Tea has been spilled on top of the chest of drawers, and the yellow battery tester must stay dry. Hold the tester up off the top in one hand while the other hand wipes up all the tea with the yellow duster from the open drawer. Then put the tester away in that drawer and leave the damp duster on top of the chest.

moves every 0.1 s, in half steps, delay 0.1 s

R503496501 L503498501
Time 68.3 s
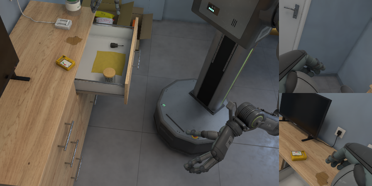C552 R471721552485595473406478475114t518487647i525624648m505625649r485625645l467623622e510621638 L563719352417555510513501599114t518513647i525376648m505376649r485375645l467377622e680737397

hold
Ri501500500r500488501l500497501
Ri502500500m502500500r500451492l502474508
Ri503500500r502431465l507437495
Rm502500500r503443437l509429461
Rr503475446l506456446
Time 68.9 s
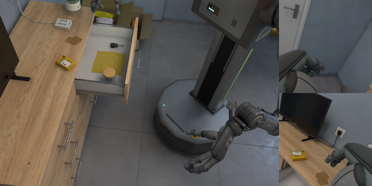C552 R471721551485595473406478475114t518487647i528624649m506625649r486561621l471572625e510621638 L563719352417555510513501599114t518513647i525376648m505376649r485375645l467377622e680737397

Rl501489459
Rl500501485
Ri500499500r500500498l501501494
Rt500503501i500497501m500496500l501501496e507514512 L496500506502500499500t500497501i500504501m500504500r500504500l500503501
R501496502t500505501i500496501m500497500r500500499e517538530 L485502515508502499500t500493501i500507501m500507500r500507500l500505503
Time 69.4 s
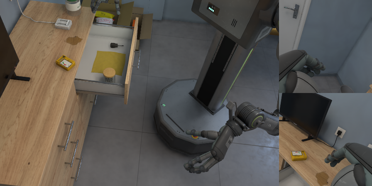C552 R471721551485595473406478475114t518487647i528623649m507625649r488548579l475546573e510621638 L563719353417555510513501599114t518513647i525376648m505376649r485375645l467377622e680737397

R498498501498502501500t500514503i500491502m500493501r500500497l500500497e525566544 L465506535516504496500t500490501i500509500m500510500r500510500l500507504
R496500500t500501500i500499500m500499500r500499500l500500499e528588551 L443510555525506492500t500489500i500509500m500510500r500510500
R491502495498504501500r500500501e530610550 L426516571532508489500t500490500i500510500m500511500r500511500l501506503
R487504490497506499500i500504499l500500501 L416516579536510487500t500490500i500510500m500511500r500511500l500506502
R484508483497510497500 L412518581538510486500t500490500i500511500m500511500r500511500l500507503
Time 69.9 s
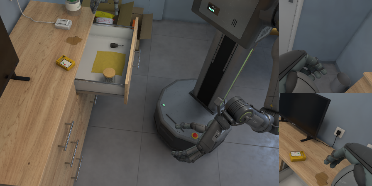C552 R470721551485595473405478477110t518492648i528619649m507620649r488548578l474546570e515636647 L552721364421557523516483597088t518497648i525392649m505391649r485391645l467387627e665740400

R479510476495512498500 L411518583538510488500t500489500i500510500m500510500r500510500l500509502
R474514470495514498500 L413520582538510488500t500490500i500510500m500510500r500510500l500510501
R468516466494516496500 L413520582538510486500t500491500i500505500m500505500r500505500l500510500
R464520461492518497500 L413520582538510486500t500498500i500505500m500505500r500505500l500504500
R458522457491520495500 L413518582538510486500t500498500i500504500m500504500r500504500l500504500
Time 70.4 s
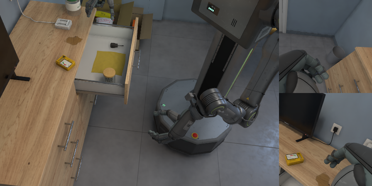C552 R463725545485594471403480488112t518491648i528620649m507621649r488548579l474546571e519673649 L531726384429554546520453586059t518482648i525406649m505405649r485405645l467403630e636742409

R453526450491524495500 L413520582538508486500t500501500i500501500m500501500l500503500
R447528446490526496500 L415520582538508486500t500491499i500504500m500502500l500503500
R443530442490530496500 L413522582538508488500t500499500i500501500m500501500l500501500
R439532439489530494500 L415520582538510488500t500496500i500503500m500502500
R439532437489532494500 L413520582538510488500t500502500i500499500m500501500
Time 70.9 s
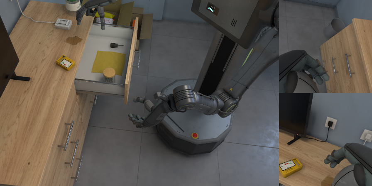C552 R451732533483593466402485509112t518491648i528620649m507621649r488548579l474546571e517710628 L511731404438543565519427566051t518478648i525410649m505409649r485409645l467406630e614738419

R437534438489532494500 L413520582537510489500m499500500
R437534438489532494500 L413522582537508489500m500499500
R435532439489532494500 L413522582536508487500
R437532440490532496500 L417522581536508487500
R440530441490532496500 L420520577536508487500
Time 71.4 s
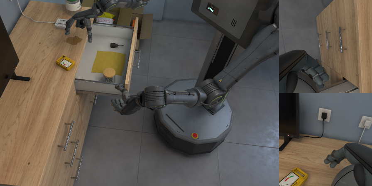C552 R436740518480591462406494534112t518491648i528620649m507621649r488548579l474546571e514730597 L490736424447527581515410540052t518479648i525410649m505409649r485409645l467406630e598730426

R449526452492526497500 L434518565530506489500
R462516466493520499500 L451512549521504493500
R478508483 L474506526512500497500
R492500492498506501500 L489500511
hold
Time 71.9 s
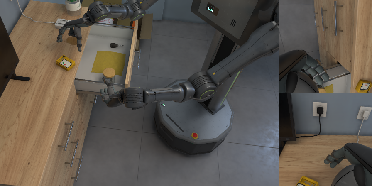C552 R426745508477589461412499548112t518491648i528620649m507621649r488548579l474546571e512734578 L478739436452514587510403521052t518479648i525410649m505409649r485409645l467406630e586720428

L504498498500500500500
R501498502 L504498498
hold
hold
hold
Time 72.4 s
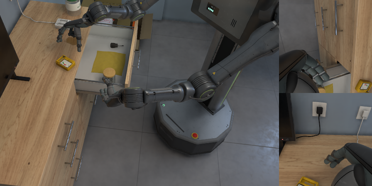C552 R426745508477589461413499549112t518491648i528620649m507621649r488548579l474546571e512734577 L478739436452514587510403521052t518479648i525410649m505409649r485409645l467406630e586720428

R504494500 L504494500
hold
L504496500
R503496501 L504498500
hold
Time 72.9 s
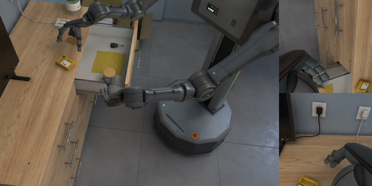C552 R426745509477589461413499549112t518491648i528620649m507621649r488548579l474546571e512734577 L478738436452514587510403521052t518479648i525410649m505409649r485409645l467406630e586720428

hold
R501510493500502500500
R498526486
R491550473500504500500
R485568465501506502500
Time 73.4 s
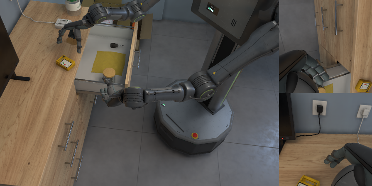C552 R425748507477589461413499550112t518491648i528620649m507621649r488548579l474546571e513735576 L478738436452514587510403521052t518479648i525410649m505409649r485409645l467406630e586720428

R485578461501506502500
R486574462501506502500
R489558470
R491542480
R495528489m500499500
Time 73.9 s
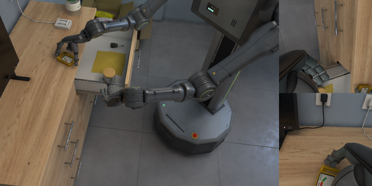C552 R421764499475589463415498553112t518491648i528620649m507622649r488548579l474546571e518740564 L478738436452514587510403521052t518479648i525410649m505409649r485409645l467406630e586720428

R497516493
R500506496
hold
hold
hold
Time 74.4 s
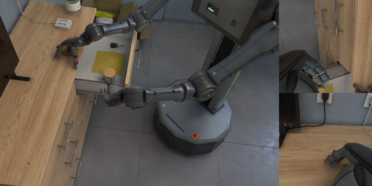C552 R421767498474589463415497553112t518491648i528620649m507622649r488548579l474546571e519741562 L478738436452514587510403521052t518479648i525410649m505409649r485409645l467406630e586720428

R502486499
R503468501499498498500m500498501
R502442514497492499500m500499501
R504428531498484501500
R504442555500474500500
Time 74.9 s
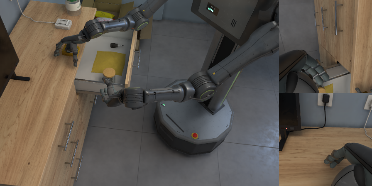C552 R421761499476589462414498551111t518491648i528620649m507620649r488548579l474546571e517740564 L478739436452514587510403521052t518479648i525410649m505409649r485409645l467406630e586720428

R506466571500466500500
R507486584500460500500
R508492586500458500500
R506508580500460500500
R505526569499464498500
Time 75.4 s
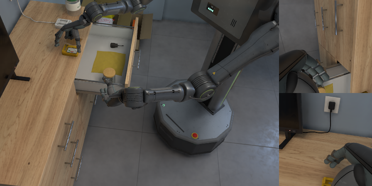C552 R422755516487589457403498525112t518491648i528620649m507620650r488548579l474546571e513732590 L478738436452514587510403521052t518479648i525410649m505409649r485409645l467406630e586720428

R505546543499476498500
R504554520
R503544503
R503530501
hold
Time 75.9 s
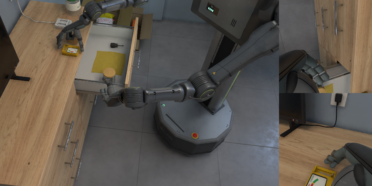C552 R423765522494589455401499511112t518491648i528620649m507620650r488548579l474546571e516729602 L478739436452514587510403521052t518479648i525410649m505409649r485409645l467406630e586720427

R503502501
hold
hold
hold
hold
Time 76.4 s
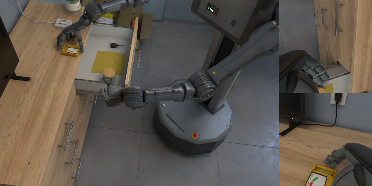C552 R423766523493589455401499512112t518491648i528620649m507620650r488548579l474546571e517730602 L478738436452514587510403521052t518479648i525410649m505409649r485409645l467406630e586720428

hold
R503496497
hold
hold
hold
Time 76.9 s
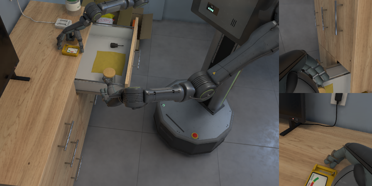C552 R423766522493589455401499512112t518491648i528620649m507620650r488548579l474546571e517730601 L478738436452514587510403521052t518479648i525410649m505409649r485409645l467406630e586720428

hold
Rt500505500i500497500m500498499
Rt500506500i500495500m500496499
Rt500505500m500496500
Rt500505500i500496500m500494500
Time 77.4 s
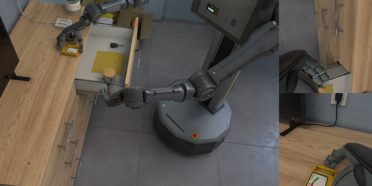C552 R423766522493589455401499512103t518496648i528616649m507617649r488548579l474546571e517730601 L478738436452514587510403521052t518479648i525410649m505409649r485409645l467406630e586720428

Rt500506500i500496500m500495500
Ri500496500m500495500
Rt500505500i500496500m500495500
Rt500505500i500496500m500495500
Rt500505500i500496500m500495500
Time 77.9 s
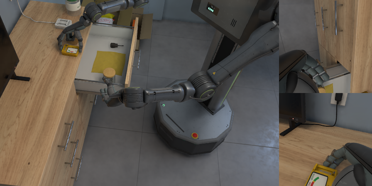C552 R423766522493589455401499512088t518503648i528610649m507609649r488548579l474546571e517730601 L478738436452514587510403521052t518479648i525410649m505409649r485409645l467406630e586720428

Rt499500500i501500500m501500500
Rt500511501i500496501m500495500r500500498l501500499
Rt501523500i499490501m500490500r500500496l501500497
Rt502531498i499485501m499485499
Ri499485500r500500496l501501497
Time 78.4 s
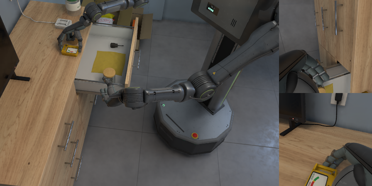C552 R423766522493589455401499512084t518506648i528608650m508608649r488548576l475546569e517730601 L478738436452514587510403521052t518479648i525410649m505409649r485409645l467406630e586720428

Rm500485498r500500497l501501497
Rr500500497l501501497
Rr500501497l500500497
hold
Ri499486500r500501497l500501497
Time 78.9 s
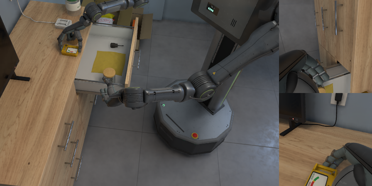C552 R423766522493589455401499512083t518507648i528608650m508608649r488548571l475548564e517730601 L478738436452514587510403521052t518479648i525410649m505409649r485409645l467406630e586720428

hold
R502488499r500501497l500501498
R502474499
R502444499499498503500
R503414501497492503500r499502499l500501499
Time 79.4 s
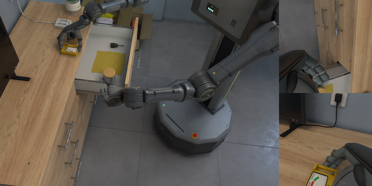C552 R422764522493589455401499512083t518507648i528608649m508608649r489549568l474549561e516729602 L478738436452514587510403521052t518479648i525410649m505409649r485409645l467406630e586720428

R511396491495484504500
R526396469493476505500
R545420442492472508500
R561452418492472508500
R572478402492474506500
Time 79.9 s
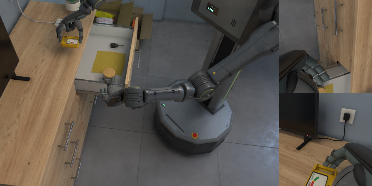C552 R428744515496587451400494497083t518507648i528608649m508608649r488551567l474550561e510721608 L478738436452514587510403521052t518479648i525410649m505409649r485409645l467406630e586720428

R576490396492476506500
R577492396492476506500
R577492396492474508500
R577490396492474508500
R577490396492474506500
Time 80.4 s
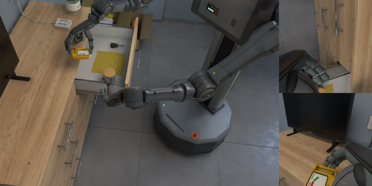C552 R445742492502584446403488478083t518507648i528608649m508607649r488551567l474550561e515732593 L478738436452514587510403521052t518479648i525410649m505409649r485409645l467406630e586720428

R577492396492476506500
R576492396492476506500
R576490396492476506500
R575488394493478505500
R572488393495482504500
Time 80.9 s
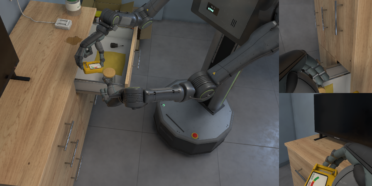C552 R462741467509581442410482461083t518507648i528608649m508607649r488551567l474550561e524743572 L478738436452514587510403521052t518479648i525410649m505409649r485409645l467406630e586720428

R570484392
R559484403
R547484421
R534488447
R523492466
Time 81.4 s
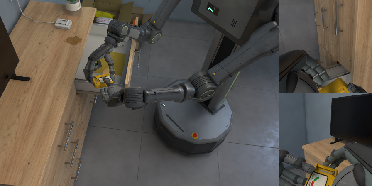C552 R475738446511580441413480456083t518507648i528608649m508607649r488551567l474550561e536749546 L478738436452514587510403521052t518479648i525410649m505409649r485409645l467406630e586720428

R514494481
R507496491498500501500
hold
hold
hold
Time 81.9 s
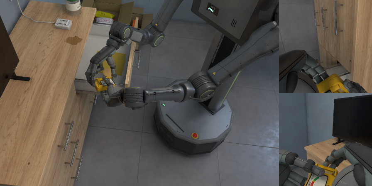C552 R477737442511580441413479456083t518507648i528608649m508607649r488551567l474550561e539749540 L478738436452514587510403521052t518479648i525410649m505409649r485409645l467406630e586720428

hold
hold
R502498504
hold
hold
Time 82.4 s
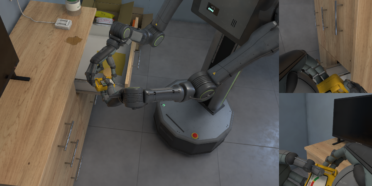C552 R477737442511580441413479456083t518507648i528608649m508607649r488551567l474550561e539749541 L478738436452514587510403521052t518479648i525410649m505409649r485409645l467406630e586720428

hold
Lt500498500i500503500m500502500r500502500l500502500
Lt500495500i500506500m500505500r500505500l500505500
Lm500505500r500505500
Lt500496500i500506500m500505500r500505500l500505500
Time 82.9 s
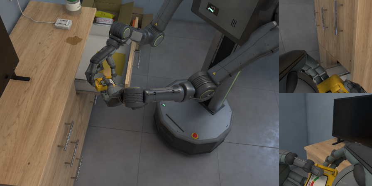C552 R477737442511580441413479456083t518507648i528608649m508607649r488551567l474550561e539749541 L478738436452514587510403521046t518476648i525414649m505412649r485412645l467410630e586720428

Lt500496500i500506500m500505500r500505500l500505500
Lt500496500i500506500m500505500r500505500l500505500
Lt500496500i500506500m500505500r500505500l500505500
Lt500496500i500506500m500505500r500505500l500505500
Lt500496500i500506500m500505500r500505500l500505500
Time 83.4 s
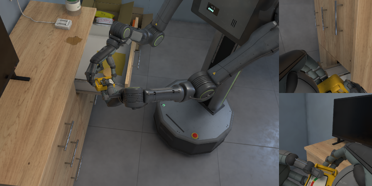C552 R477737442511580441413479456083t518507648i528608649m508607649r488551567l474550561e539749541 L478738436452514587510403521032t518471648i525422650m505420649r485420645l467417630e586720428

Lt499495500i500501499m500505500r500505500l501505500
Lt499495500m500505500r500505500l501506500
Lt500495500m500501500r500505500l500505500
Lt501495499i500504499m500502499r500501500l500505500
Lt501485496i500510498m500505498r500503499
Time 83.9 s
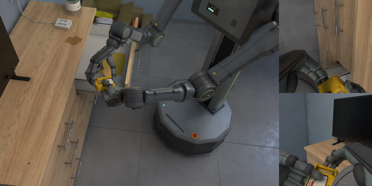C552 R477737443511580441413479456083t518507648i528608649m508607649r488551567l474550561e539749541 L478739436452514587510403521024t518466649i525424649m505424650r485425645l467426630e586720428

Lt502475491i499514496m500508496r500505498
Lt503473490i499515495m500508496
Lt503473490i499516495m500509497r501505498l501502499
hold
hold
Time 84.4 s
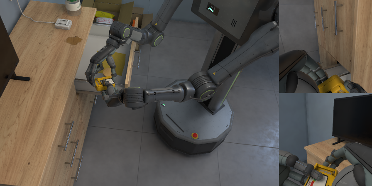C552 R477737443512580441413480456083t519507648i528608649m508607649r488551567l474550561e538749541 L478739436452514587510403521021t518464648i525426649m504425649r485426645l467427630e586720428

Ll500501500
hold
hold
Rt500515500i499493501m500493500
R503500501t501500500i500500501m500499500
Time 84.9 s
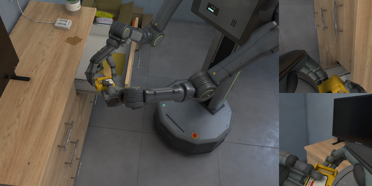C552 R477737443511580441413480456083t519507648i528608649m507607649r488551567l474550561e538749541 L478739436452514587511403521021t518464648i525426649m504425649r485426645l467427630e586720428

R501500502t500499500i500501500m500501500
R502500504
Rt499500500i500500499m500501500
R500498506t499499500i500501500m500501500 Lt500474491r500503499l500501500
R494498516t499495500i500504500m500505500r500500501l500500501
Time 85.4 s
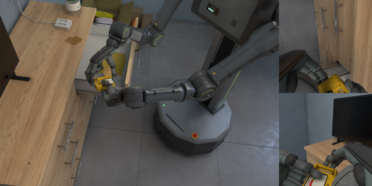C552 R477738443511580441413479456088t520504648i528611649m507610649r488551567l474550561e538749542 L478738436452514587510403521020t519464648i524425649m504426649r485427644l467428630e586720428

R487498531t499491500i500509500m500508500r500500504l500499502
R474498557t499490500i500508500m500508500r500499505l501498506
R463498583500502500500i500504500r500497507l501499504 Ll501502500
R463502603502506499500i500499500r500498506l501498506
R471506612504514498500r500498504l501499505
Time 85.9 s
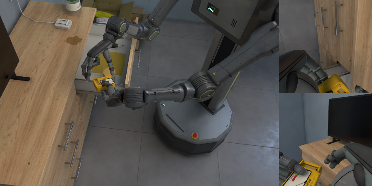C552 R471738455511580441412480457109t518493648i528620649m508619649r488549574l474548566e533748553 L478738436452514587510403521020t519464648i524425649m504426649r485427644l467429630e586720428

R487512614506524498500r500500502l501498503
R503516614507532497500r500500502l500500502
R513520612509538496500r500500502l500500501
R516520610511540495500
R517522608511540495500 Lt499474491m501508497
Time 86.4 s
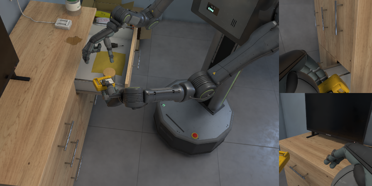C552 R469742481500583444404483476108t518493648i528618649m507619649r488548578l474546571e534748577 L478738436452514587510403521020t519464648i524425649m504426649r485427644l467429630e586720428

R517522608511540495500
R517524608511542495500
R517522608511542495500
R517522608511542495500
R517522608511542495500
